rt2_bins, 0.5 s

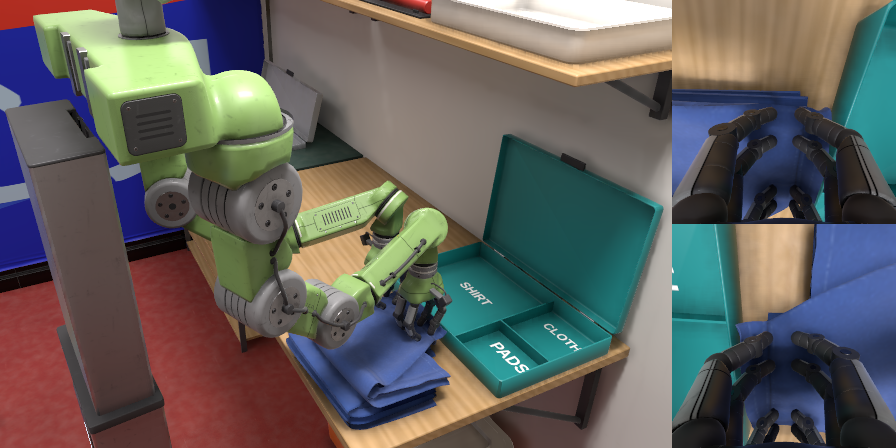R 506 -61 69, 0 0 -100, -100 0 0, 19, tips 19 -19 148, 18 16 147, -18 16 147, -18 -19 147. L 507 70 69, 0 0 -100, 100 0 0, 19, tips 18 19 148, 18 -16 147, -18 -16 147, -18 19 148. Base. Camera -188 -881 920, 45 75 -48, 86 -52 -1

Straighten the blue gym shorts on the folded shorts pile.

0 124 127 147 128 128 128 222 128 132 127 128 128 128 128 128 128 128 133 127 124 128 147 128 128 128 222 128 124 127 128 128 128 128 127 128 128 121 126 128 128 128
